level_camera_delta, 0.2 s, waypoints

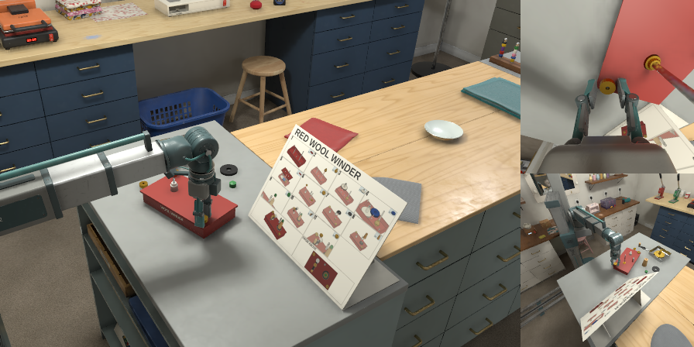R -122 920 1148, 0 100 0, 32 0 95, 34. Base. Camera 986, 2 56 83, 100 -4 0

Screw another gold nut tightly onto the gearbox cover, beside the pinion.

R500500500500463500481 B500500500
